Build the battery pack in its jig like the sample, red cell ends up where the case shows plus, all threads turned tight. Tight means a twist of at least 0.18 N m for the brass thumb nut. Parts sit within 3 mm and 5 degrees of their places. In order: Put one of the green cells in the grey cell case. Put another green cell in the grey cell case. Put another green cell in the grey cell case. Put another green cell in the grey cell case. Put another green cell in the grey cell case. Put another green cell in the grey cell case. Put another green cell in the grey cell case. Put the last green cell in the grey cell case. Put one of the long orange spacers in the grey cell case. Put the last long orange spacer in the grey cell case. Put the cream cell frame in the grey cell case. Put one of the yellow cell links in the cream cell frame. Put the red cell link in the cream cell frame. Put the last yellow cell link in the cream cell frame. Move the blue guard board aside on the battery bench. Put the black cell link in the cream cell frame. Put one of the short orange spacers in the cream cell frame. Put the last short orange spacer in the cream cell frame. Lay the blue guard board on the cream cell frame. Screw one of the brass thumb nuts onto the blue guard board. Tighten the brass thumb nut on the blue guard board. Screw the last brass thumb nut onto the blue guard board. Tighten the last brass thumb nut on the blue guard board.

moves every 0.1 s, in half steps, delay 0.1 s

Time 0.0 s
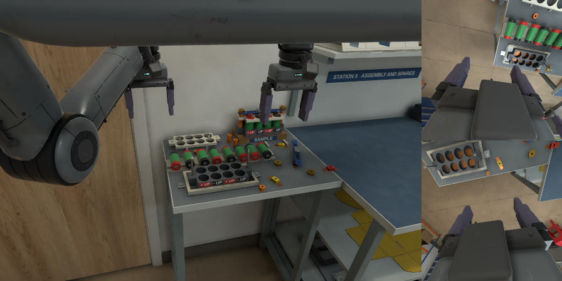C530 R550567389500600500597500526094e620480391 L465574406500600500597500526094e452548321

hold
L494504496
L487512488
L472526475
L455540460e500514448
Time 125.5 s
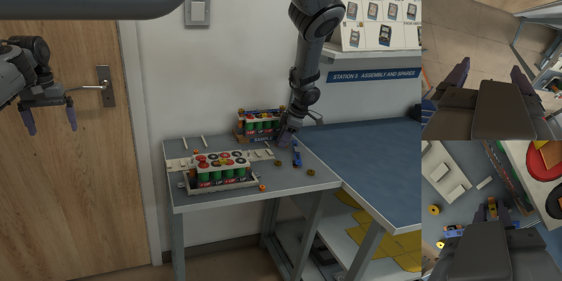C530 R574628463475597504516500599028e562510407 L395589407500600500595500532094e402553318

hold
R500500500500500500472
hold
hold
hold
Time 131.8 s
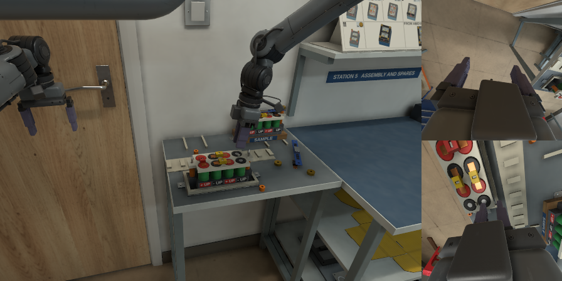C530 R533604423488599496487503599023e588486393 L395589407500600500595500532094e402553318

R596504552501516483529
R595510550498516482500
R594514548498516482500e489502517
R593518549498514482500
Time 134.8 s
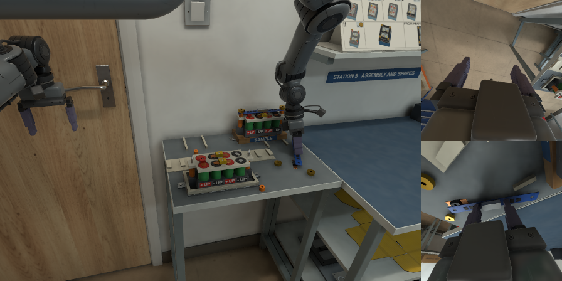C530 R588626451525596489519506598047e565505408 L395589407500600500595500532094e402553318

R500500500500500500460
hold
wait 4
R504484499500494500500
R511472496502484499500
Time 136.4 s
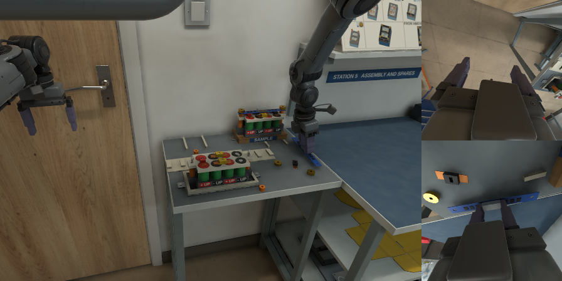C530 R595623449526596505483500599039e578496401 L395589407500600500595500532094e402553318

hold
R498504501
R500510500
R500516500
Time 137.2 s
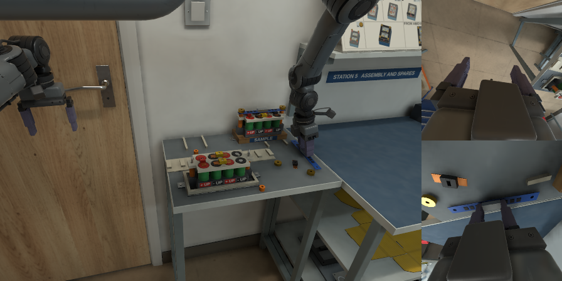C530 R595627449526596505482500598039e576500401 L395589407500600500595500532094e402553318

hold
hold
R498502501500500500510
R498502501500500500508
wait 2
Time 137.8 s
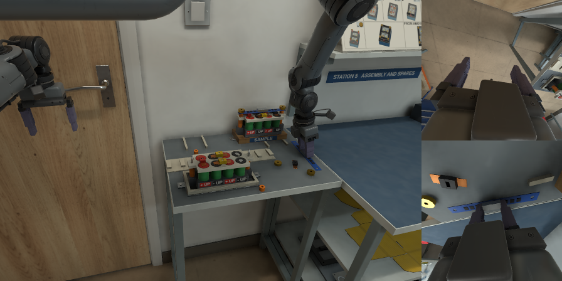C530 R595628449526596505482500598043e575500401 L395589407500600500595500532094e402553318

hold
hold
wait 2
R500486500
R499472498501502502487
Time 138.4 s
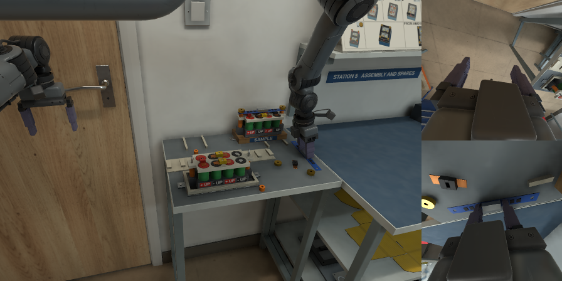C530 R595627449526596505482500598047e576499401 L395589407500600500595500532094e402553318

R492464488500510506500
R478464474499520511500
R456480452499536522500
R442498435500548530500
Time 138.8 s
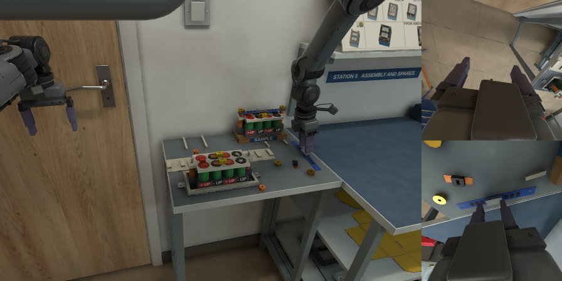C530 R591620445520598502494499600034e583492396 L395589407500600500595500532094e402553318

R445504436501546529500
R456504452501536523500
R476502474501520515500
R492500494
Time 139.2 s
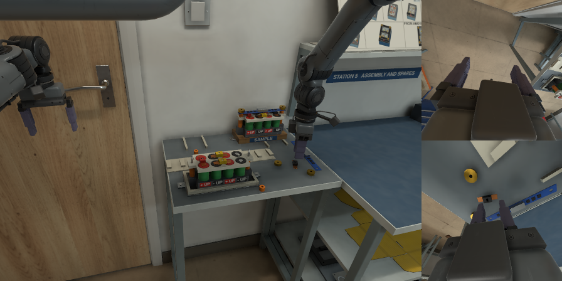C530 R581621433501600500524500597034e588489391 L395589406500600500595500532094e402553318

hold
hold
R500510500500494500500
R501520497500490500500
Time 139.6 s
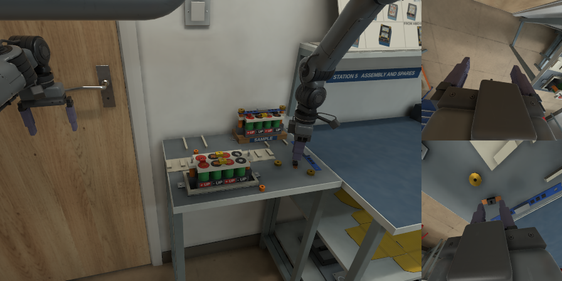C530 R580621433500600500525500597034e588490391 L395589407500600500595500532094e402553318

R499528498500490500500
R500530500
R500526500499498498500
R500520500
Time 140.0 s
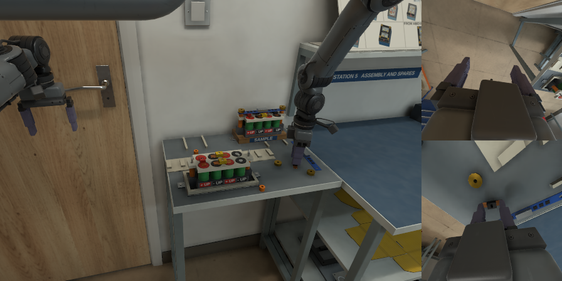C530 R580627432500600500519500598034e585494393 L395589407500600500595500532094e402553318

R500510500
hold
R502500499500500500466
hold
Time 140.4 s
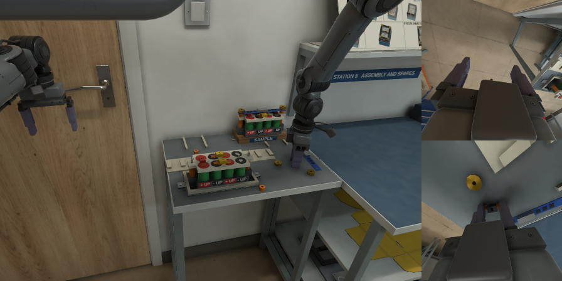C530 R580629432500600500519500598034e585495393 L395589407500600500595500532094e402553318

hold
hold
hold
hold
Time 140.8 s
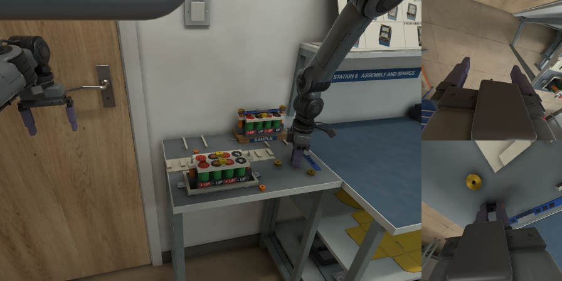C530 R580629432500600500519500598021e585495393 L395589407500600500595500532094e402553318

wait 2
R493482498500498500500
R485462494500496500500
R468446486500492500500
R446438478500486500500
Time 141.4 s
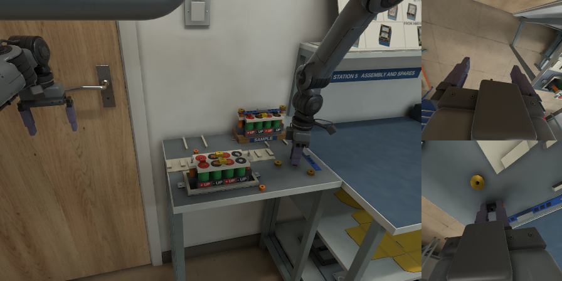C530 R578623431501600500517500599021e588489390 L395589407500600500595500532094e402553318

R434436474501484502500
R432438473501484502500
R431444471500482500500
R426450470498482501500
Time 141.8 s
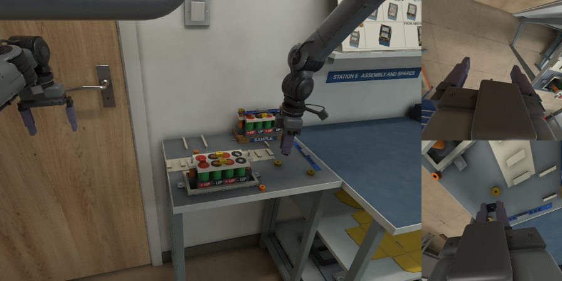C530 R564609425500600501504499600021e593481386 L395589407500600500595500532094e402553318

R423458467498482501500
R421466468500482500500
R419476466500480500500
R416484465498480501500e484514527
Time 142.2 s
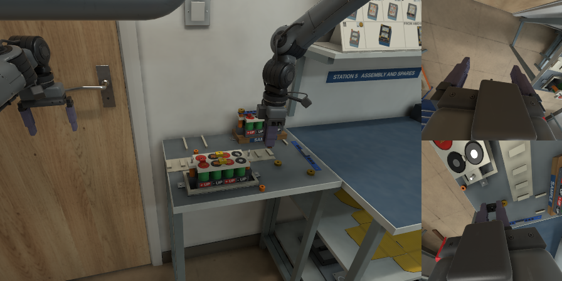C530 R546600418500600501490499600021e592481387 L395589407500600500595500532094e402553318

R417492467498480501500
R425500471500482500500
R451514479500488500500
R478522491500494500500
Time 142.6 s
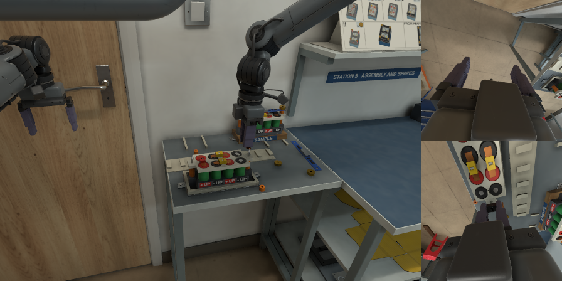C530 R529599411500600500476500597021e587487394 L395589407500600500595500532094e402553318

R495514497
hold
hold
hold
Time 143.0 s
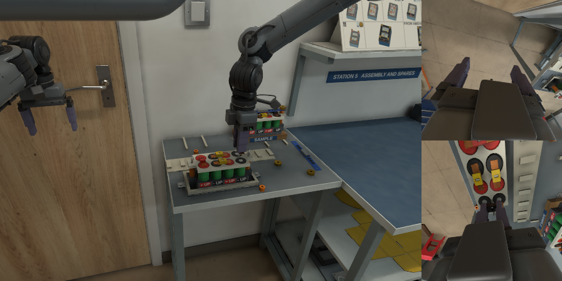C530 R528601410500600500474500597021e586488394 L395589407500600500595500532094e402553318

R500510500
R500518500
R498522501
R498522501
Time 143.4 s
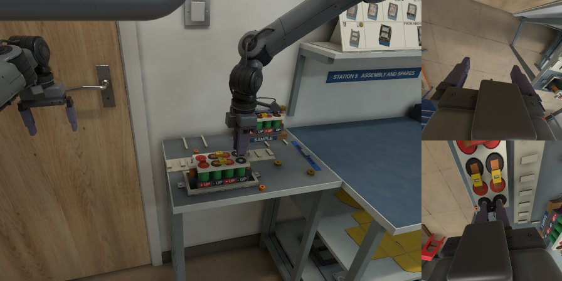C530 R528605410500600500475500597021e585489395 L395589407500600500595500532094e402553318

R500522500
R500518500
R502510499
hold
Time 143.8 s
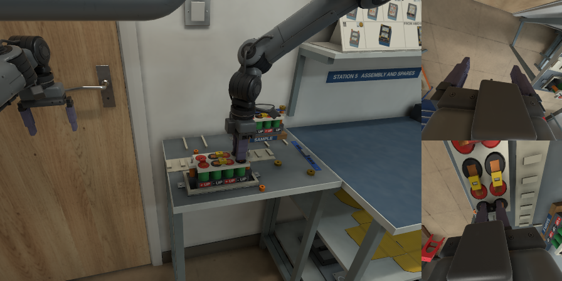C530 R528608410500600500474500597021e584491395 L395589407500600500595500532094e402553318

hold
hold
R500504500500500500510
R500504500500500500508
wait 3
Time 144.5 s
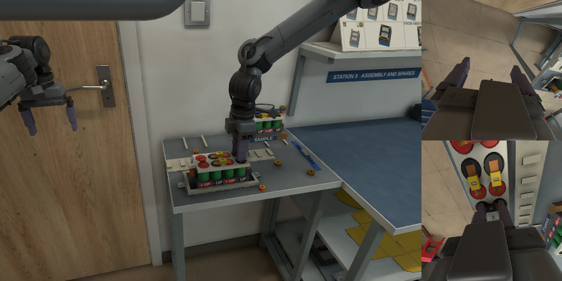C530 R528608411500600500474500597029e584491395 L395589407500600500595500532094e402553318

hold
hold
hold
R501488497
R503474495500502500500
